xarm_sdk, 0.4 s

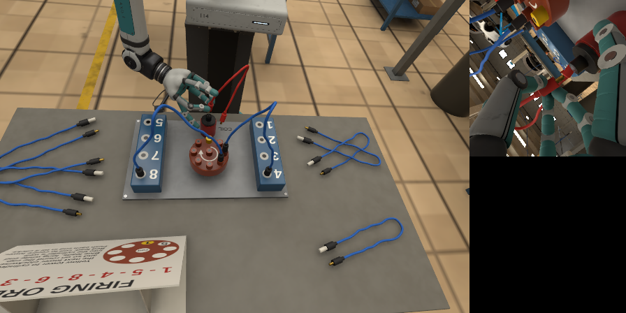R 423 -14 943, 38 88 -30, -92 38 -4, 12, tips 0 -15 146, 89 -29 145, 8 11 145, -7 11 145, -89 -29 145. Base. Camera 988 11 1537, -54 9 -84, -2 99 12
arm.set_servo_cartesian([422.5, -13.5, 943.5, -173.4, 72.2, -106.3])
arm.set_gripper_position(63)
arm.move_thumb(0.0, -14.6, 145.7)
arm.move_index(88.8, -28.7, 145.0)
arm.move_middle(7.7, 11.4, 145.0)
arm.move_ring(-7.3, 11.2, 144.5)
arm.move_little(-89.3, -29.3, 145.5)
base.move(0.0, 0.0, 0.0)

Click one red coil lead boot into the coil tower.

arm.set_servo_cartesian([422.5, -13.3, 935.7, -173.4, 72.0, -106.4])
arm.set_gripper_position(0)
arm.move_thumb(-1.0, 11.0, 127.5)
arm.move_index(88.5, -28.6, 145.1)
arm.move_middle(3.7, -7.6, 134.0)
arm.move_ring(-1.3, -11.7, 129.6)
arm.move_little(-89.9, -29.1, 144.7)
base.move(0.1, -0.1, 0.0)
